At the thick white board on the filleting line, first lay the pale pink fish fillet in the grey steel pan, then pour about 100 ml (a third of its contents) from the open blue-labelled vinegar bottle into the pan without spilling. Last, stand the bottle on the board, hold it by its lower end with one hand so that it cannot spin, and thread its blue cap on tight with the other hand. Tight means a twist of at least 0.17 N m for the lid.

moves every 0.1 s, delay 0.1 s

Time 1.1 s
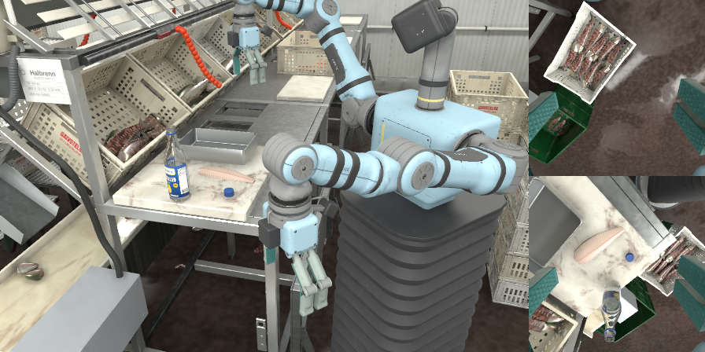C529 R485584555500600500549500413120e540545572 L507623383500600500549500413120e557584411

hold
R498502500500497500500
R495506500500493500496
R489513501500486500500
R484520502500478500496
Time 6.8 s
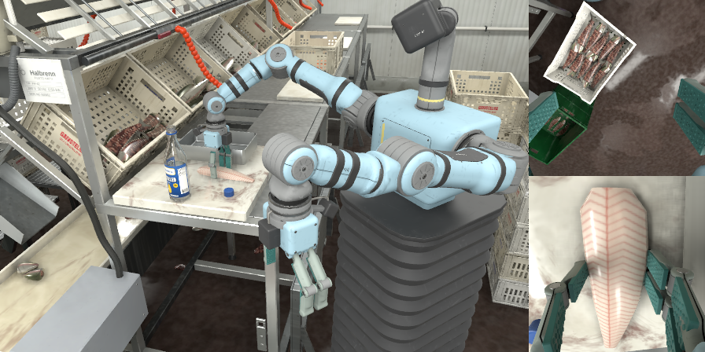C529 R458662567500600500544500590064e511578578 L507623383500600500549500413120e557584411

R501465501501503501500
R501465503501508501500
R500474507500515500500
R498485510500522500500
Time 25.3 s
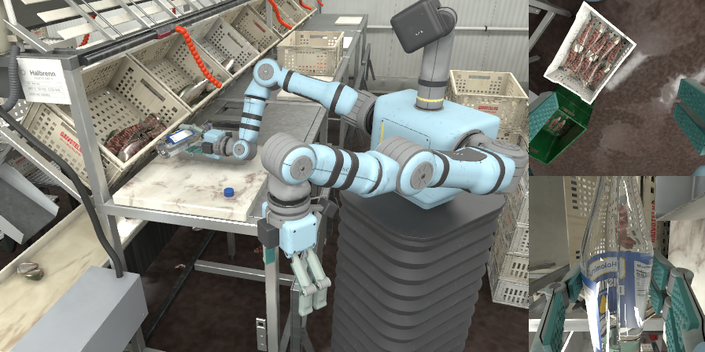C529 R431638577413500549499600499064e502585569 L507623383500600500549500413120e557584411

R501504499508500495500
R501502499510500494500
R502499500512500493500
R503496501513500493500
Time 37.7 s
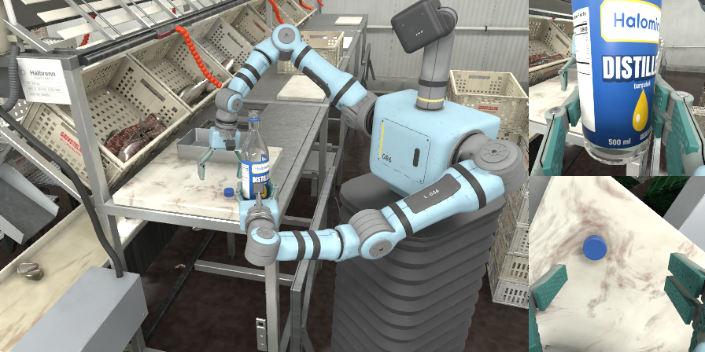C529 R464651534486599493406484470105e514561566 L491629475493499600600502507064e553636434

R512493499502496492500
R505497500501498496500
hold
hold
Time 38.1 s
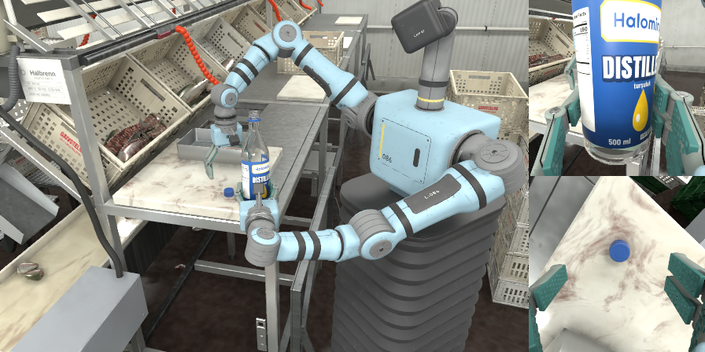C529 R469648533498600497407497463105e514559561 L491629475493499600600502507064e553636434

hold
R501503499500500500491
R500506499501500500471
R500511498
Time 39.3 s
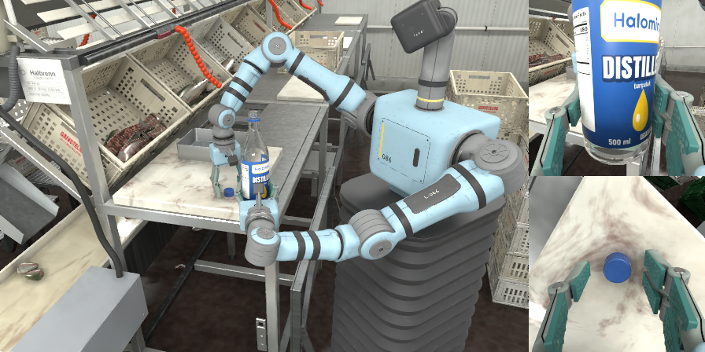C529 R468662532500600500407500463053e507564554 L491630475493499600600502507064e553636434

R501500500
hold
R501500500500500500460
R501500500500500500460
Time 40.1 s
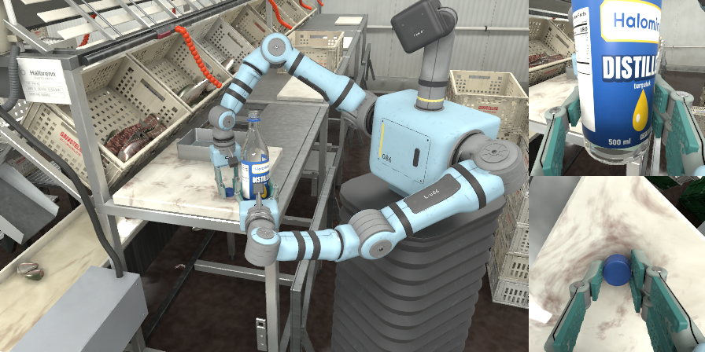C529 R468663532500600500407500463030e507565554 L491630475493499600600502507064e553636434

R501492500 L501503500498500499500
R501483500 L501507501496500497500
R504473498498500499500 L501513501494501496500
R508465494495500496500 L502518501492502494500
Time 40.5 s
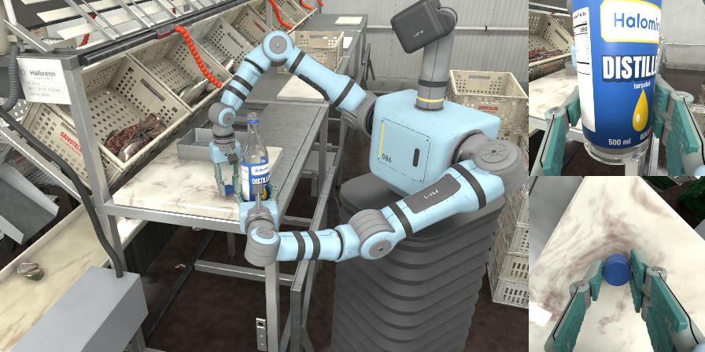C529 R468659531500600500407500463030e508563555 L491631475493502600600499507064e553636434

R513464487490499493500 L503521500490502493500
R516465480485498490500 L504522499489502493500
R518465475481496489500 L505522498489502492500
R518464473478495490500 L505522498489502492500
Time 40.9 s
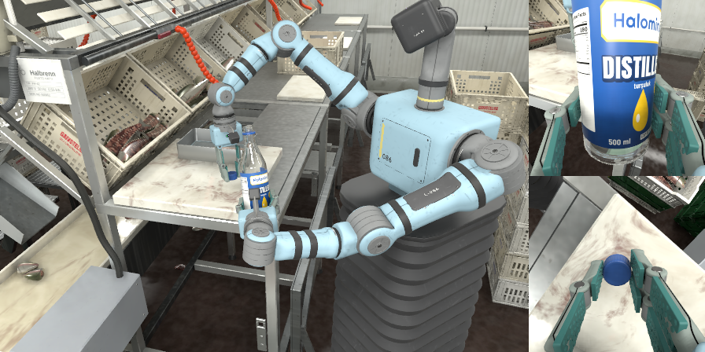C529 R472644526508599486408502461030e514557559 L492641475497517599599491505064e552633434

R517461472476494492500 L507521497489503493500
R516460473475493493500 L508520496490503493500
R514461477476493495500 L509519495490503492500
R511463480478494496500 L510518494490503492500
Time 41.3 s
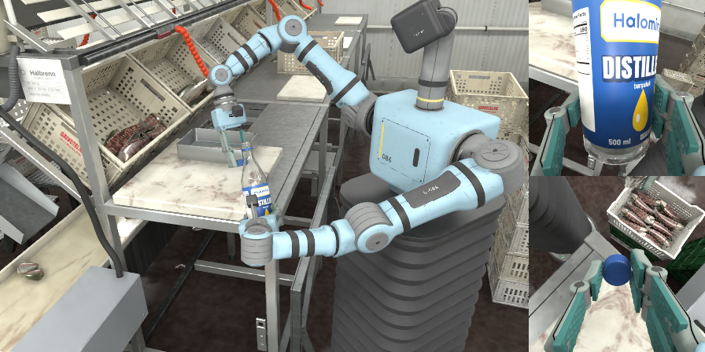C529 R479628514520588457412497453030e518556564 L495651474504533594598480503064e551631434

R508471486483495497500 L510516493490503493500
R506480491488496499500 L510515493491503494500
R503490495 L508510495493502495500
R501496498 L506506497496502496500
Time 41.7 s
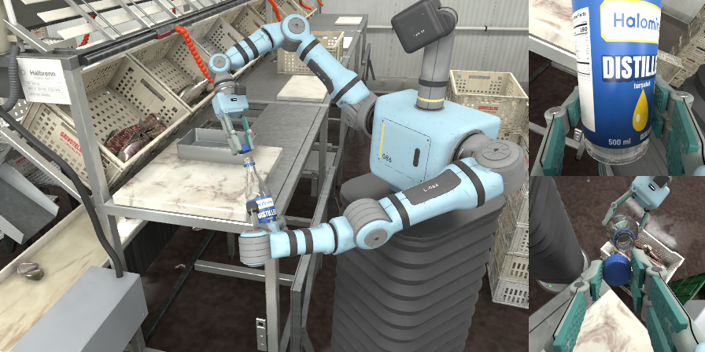C529 R482615508526574438416487448030e520556567 L499659471512546588595470503064e550629434

R501499500499500499500 L503502498
L501499499499500500500
hold
L501499500
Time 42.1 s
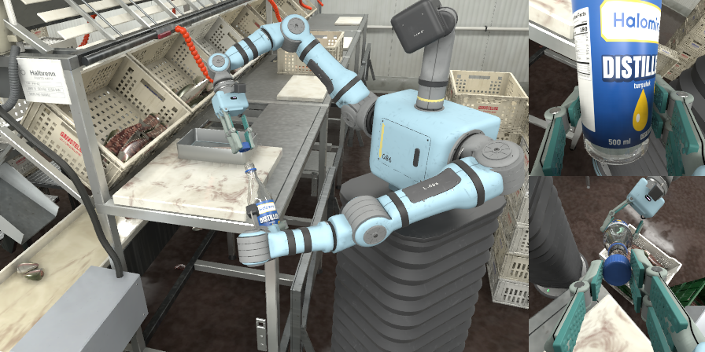C529 R482614507527573437416486448030e520556567 L500661470515549586594466503064e550628434

hold
hold
hold
hold
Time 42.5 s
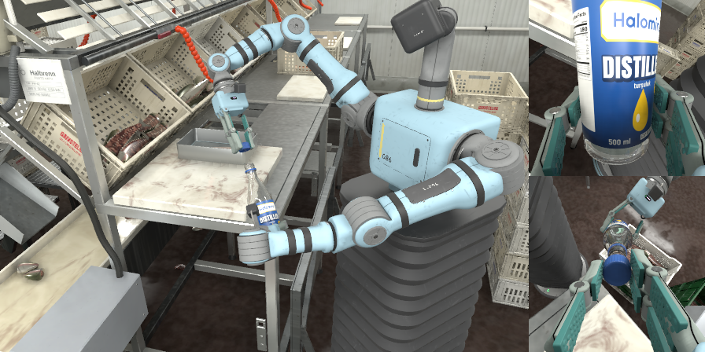C529 R482614508527573437416486448030e520556567 L500661470515550585594466503064e550628434

hold
L501497500
hold
hold
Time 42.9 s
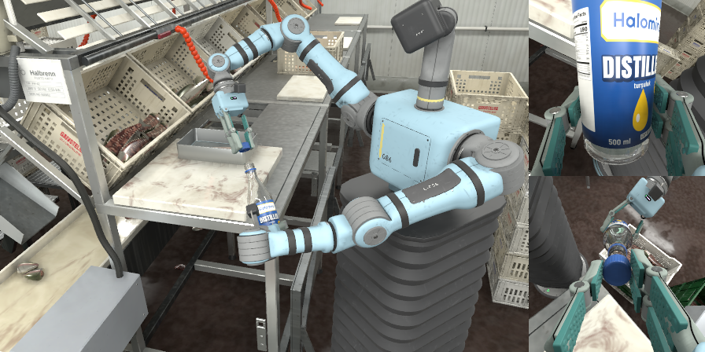C529 R482614507527573437416487448030e520556567 L500661470515550585594466503064e550628434

hold
R502503497 L500499499
R503506494
R505511491
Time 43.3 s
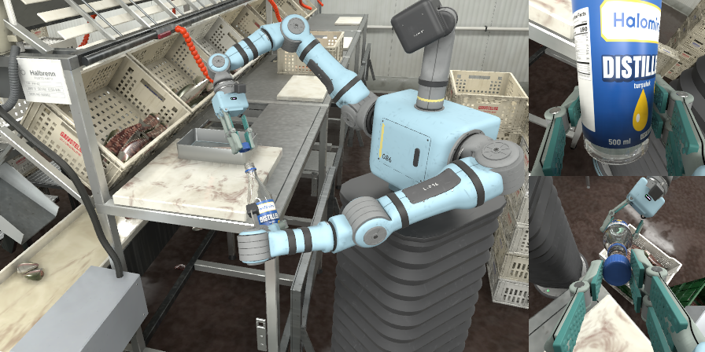C529 R483615507527573437416487448030e520556567 L500661470515550586594467503064e550628434

R506514489
R506513489
R505511490
R504509492
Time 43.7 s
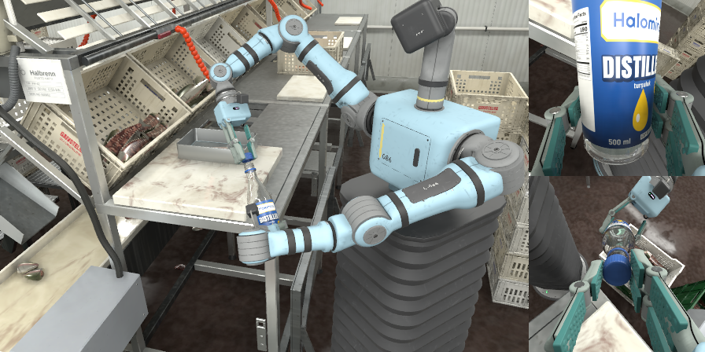C529 R484620502528573437416487448030e518556564 L500661470515550585594467503064e550627433

R504508494 L501498500
R505507495
R505506495
hold
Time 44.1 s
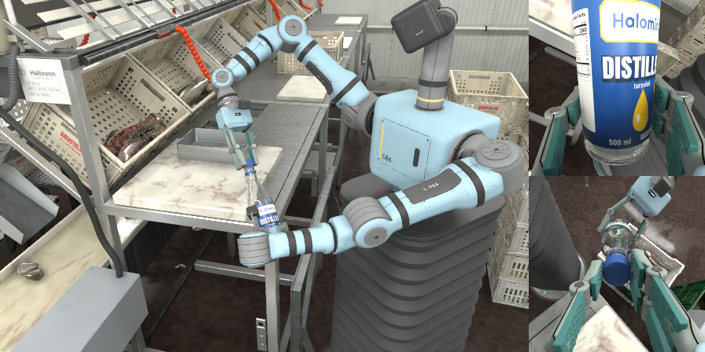C529 R485623500526573437416486448030e518555563 L500662469515550585594466503064e550628433

hold
R502500500
R500495505
R499494506
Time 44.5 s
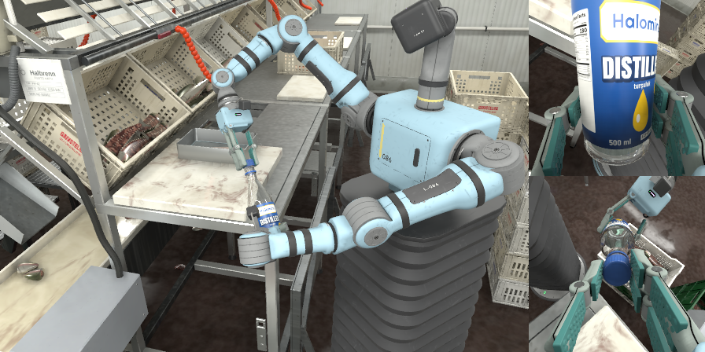C529 R485623500527573437416486448030e518556563 L500662469515550585594466503064e550628433

R499495505
R499497503
R500499501
hold
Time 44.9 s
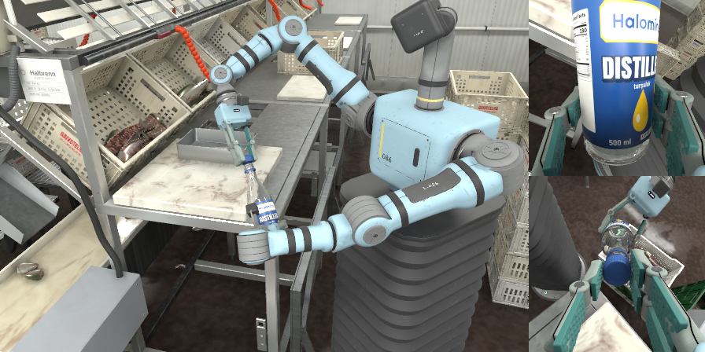C529 R484621503527573437416486448030e518556564 L500661470515550585594466503064e550627434

hold
R501501500
R501502499
R502503498
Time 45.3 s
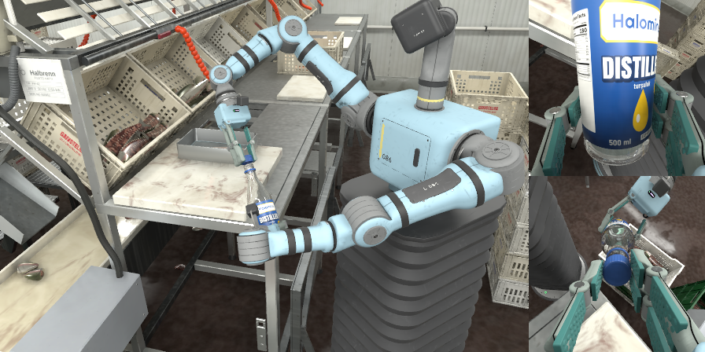C529 R484621503527573437416487448030e518556564 L500661470515550586594466503064e550628434

R502504496
R503505495
R503505495
R503504496
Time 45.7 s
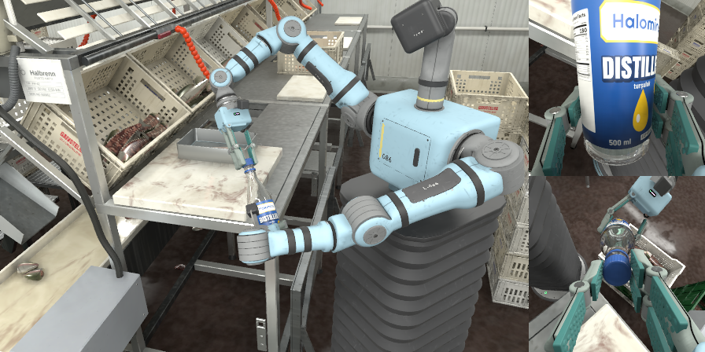C529 R484623501527573437416487448030e517556563 L500661470515550585594466503064e550628434

R503503497
R502502498
hold
hold
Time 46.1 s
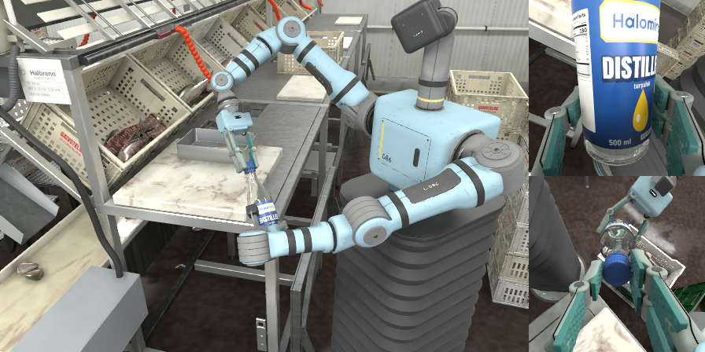C529 R485625500527572437416486448030e517556562 L500661470515550586594466503064e550628433

R501501500504508494500
R501501500507518486500
R502501499511527478500
R501500499514533472500
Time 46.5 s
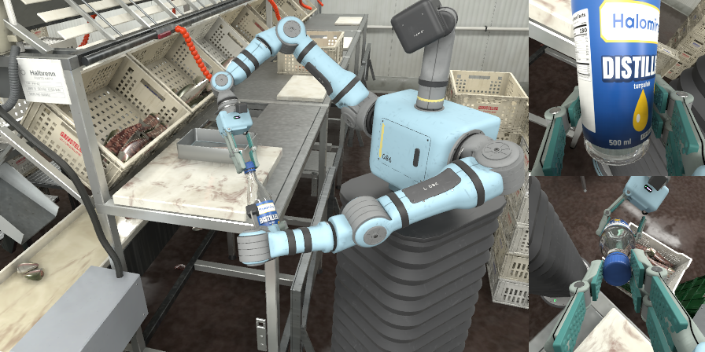C529 R485625500527573437411494455030e517556562 L500661470515550585594466503064e550628433

R501501499515537469500
R501501499515538469500
R501501499515537470500
R501501499516538469500
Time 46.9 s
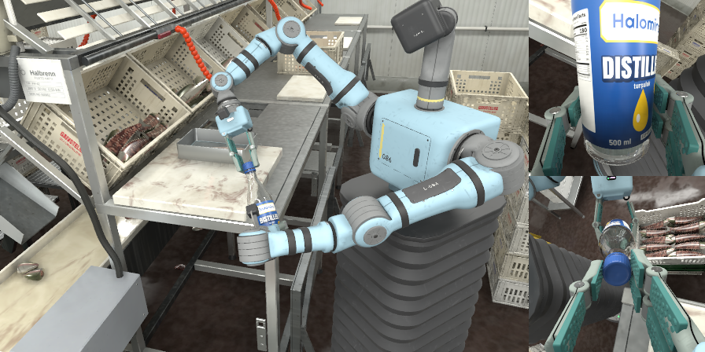C529 R485625500528572437411545512030e516556562 L500661470515550585594467503064e550628433

R501501499516538469500
R501501499516538470500
R501501499516538470500
R501501499516538469500
